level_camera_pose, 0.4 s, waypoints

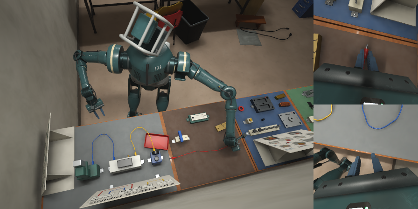R -344 1162 493, 28 86 -42, -82 -1 -57, 32. L 637 1194 308, 59 80 12, 20 0 -98, 11. Base. Camera 1223, 5 89 46, 100 -5 0
R414790373528586458418499443032 L659798327559580512520500402011 B500500500

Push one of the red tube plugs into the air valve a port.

L658775327562578505509499400000
